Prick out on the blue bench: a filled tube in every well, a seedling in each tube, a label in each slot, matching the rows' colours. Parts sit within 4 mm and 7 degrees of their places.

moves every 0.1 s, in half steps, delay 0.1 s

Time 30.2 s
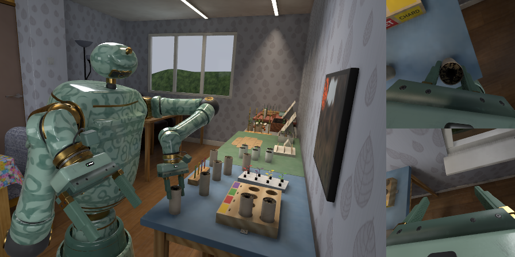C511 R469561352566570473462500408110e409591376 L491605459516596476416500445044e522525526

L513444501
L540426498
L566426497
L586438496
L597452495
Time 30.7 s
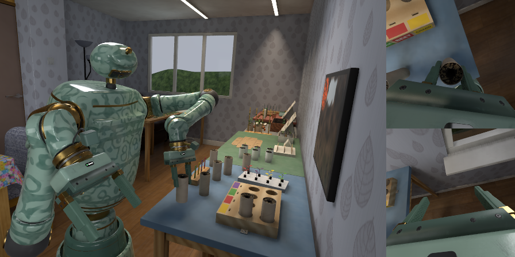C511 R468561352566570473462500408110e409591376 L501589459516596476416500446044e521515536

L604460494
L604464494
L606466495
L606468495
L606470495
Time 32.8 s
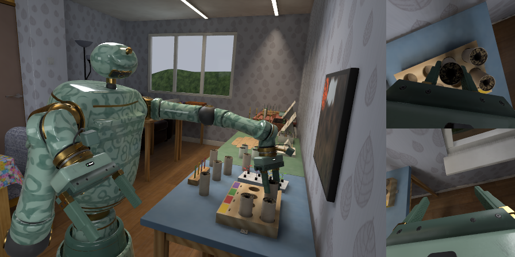C511 R469561352566570473462500408110e409591376 L579592454515596476416500446044e521534520

L499498499
hold
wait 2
L499504501
L497514503
L499524501
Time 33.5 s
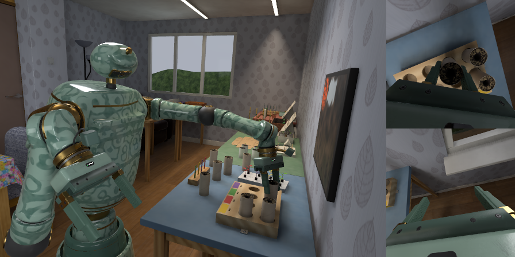C511 R469561352566570473462500408110e409591376 L579593454515596476416500446044e521534520

L497530500
L497534500
L499532501
L500520500
hold
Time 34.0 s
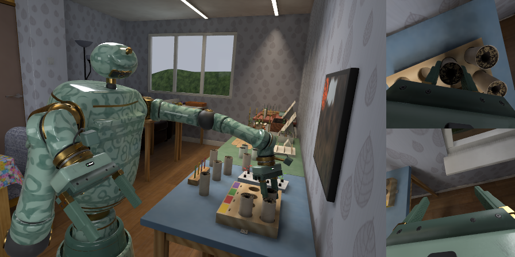C511 R469561352566570473462500408110e409591376 L579602455515596476416499446044e520539519

hold
hold
L499500501500500500518
hold
hold
hold
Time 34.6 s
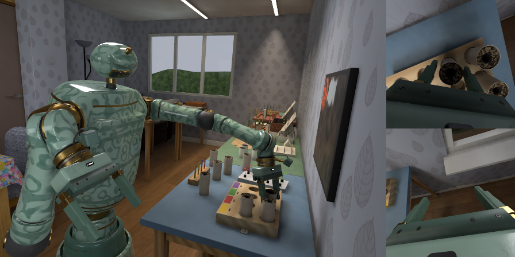C511 R469561352566570473462500408110e409591376 L579602454515596476416500446062e520540519

L500482500e500482503
L500454500500498500500
L499424507500496500500
L498404517500494500500
L502406540500492500500
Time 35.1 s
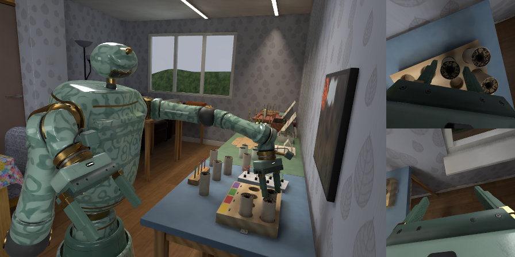C511 R469561352566570473462500408110e409591376 L579591455516596476417500444062e521531522

L504422565500490500500
L504450589500490500500
L506482604500492500500e500482599
L507504610500492500500
L505512612500492500500
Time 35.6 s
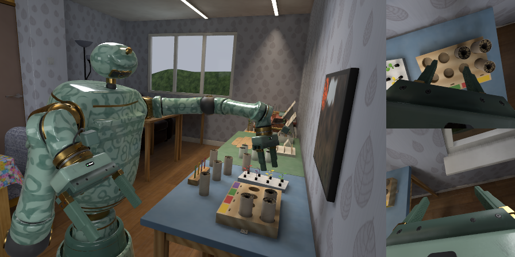C511 R469561352566570473462500408110e409591377 L580577473519596477422500438062e523524540

L504514610500492500500
L505514612500490503500
L505514612501490501500
L507514610500490500500
L507514610500492500500e472506568
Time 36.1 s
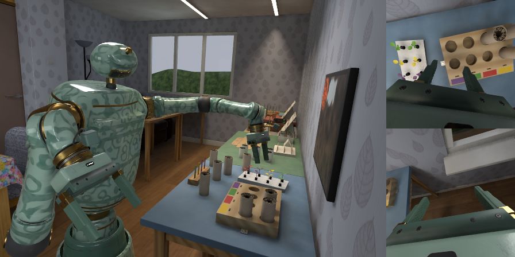C511 R469561352566570473462500408110e409591377 L581580503520596479427500431062e518526565

L504514610500492500500e471504563
L504512610500490500500
L505512609500490500500
L507514610501492501500
L507514610501492501500
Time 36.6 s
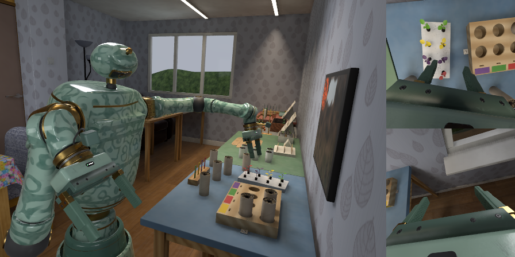C511 R469561352566570473462500408110e409591376 L583584533522595480434500425062e510529582

L505514609500490500500
L505512609500490500500
L505512609501490499500
L505512606501490499500
L504518592500492500500e489500512
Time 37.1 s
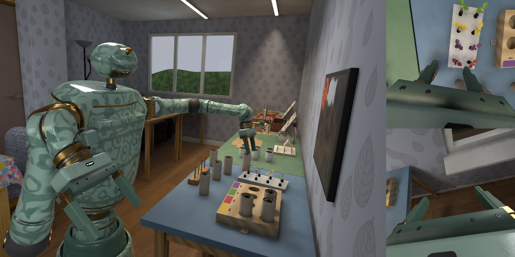C511 R469561352566570473462500408110e409591376 L585588563524595482440500420062e503532592

L504528562500494500500
L502524531501496499500
L499514513
hold
hold
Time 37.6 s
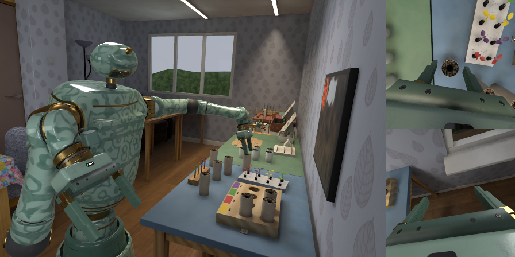C511 R469561352566570473462500408110e409591376 L586593577525595483444500417062e501533594

hold
L497524497
L496548496
L497552497
L500542500500500500493
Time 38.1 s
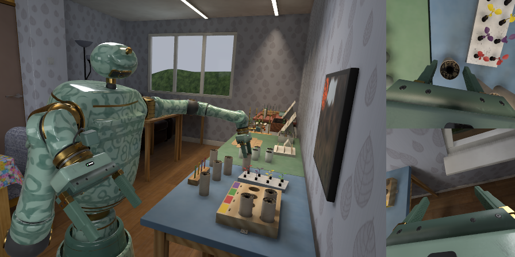C511 R469561352566570473462500408110e409591376 L585601577525595484444500417062e501535593

L500524500
L497510500
hold
hold
L500498500
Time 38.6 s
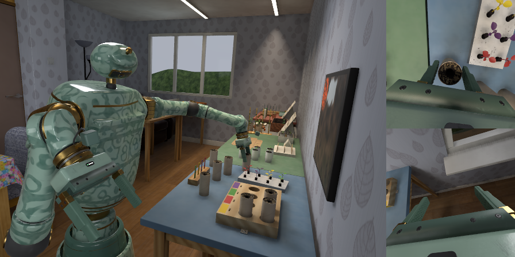C511 R468561352566570472462500408110e409591376 L585605577525595484444500417055e501536593

L500498500500500500487
hold
hold
hold
L500484500500500500497
L500458497
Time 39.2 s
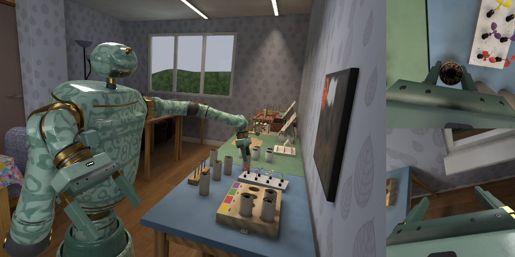C511 R469561352566570473462500408110e409591376 L585605577525595484444500417044e502536592

L501432487
L501416469
L504418445
L507432423
L509452409
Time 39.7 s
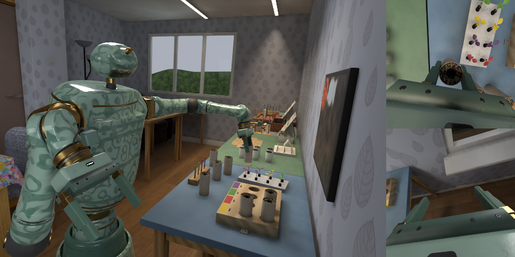C511 R468561352566570472462500408110e409591376 L586586568525595484444500417044e503531592

L508470400e532482464
L508484398e529486461
L508494395e531490456
L508504395e535496448
L509508396e533496444
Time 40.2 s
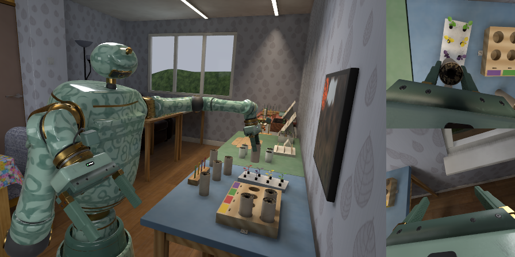C511 R469561352566570472462500408110e409591376 L588581544525596484444500417044e509528583

L509512396e532498440
L508512398
L507514399
L506514396
L506516396
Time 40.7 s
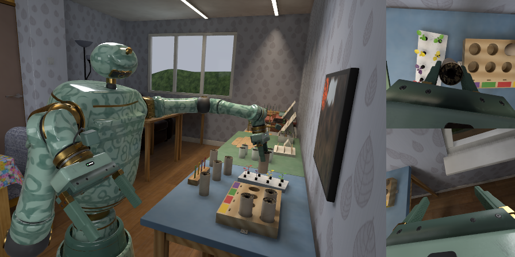C511 R469561352566570472462500408110e409591376 L591585513524596484444500417044e520528561

L508516398
L509520409
L506528430
L502526459
hold
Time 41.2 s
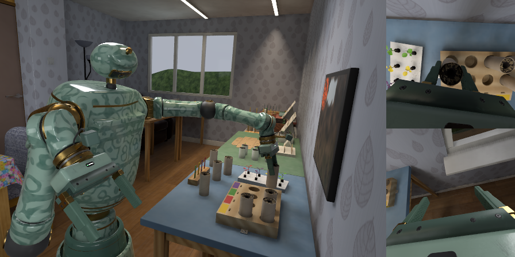C511 R469561352566570472462500408110e409591376 L593590490524596484444500417044e523531544

L499500499
L499498501499500499500
hold
hold
L500508503
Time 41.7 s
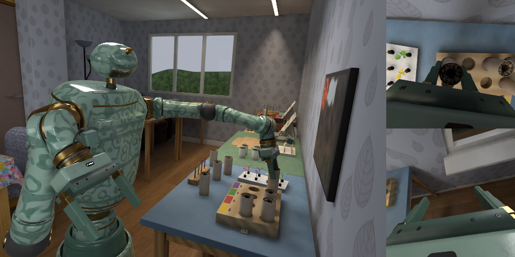C511 R469561352566570473462500408110e409591376 L593592488525595483444500417044e523533542

L502518504
L502526504e501508496
L501530501e500510494
L500532500e500516494
L497534500e500518494
